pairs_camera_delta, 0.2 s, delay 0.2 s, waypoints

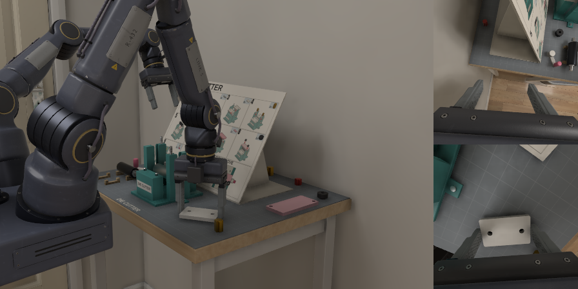R -36 149 1112, -1 97 23, 96 7 -29, 85. L -171 -135 1630, 28 95 -9, -73 15 -66, 79. Base. Camera 422, 1 -97 -23

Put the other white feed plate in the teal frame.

R: position x=-2 y=-77 z=-15 rotation rx=+0.2 ry=+0.0 rz=-0.1 grip=-10 | L: position x=+0 y=+0 z=+0 | base forward=+0 left=+1 turn_left=+0.0
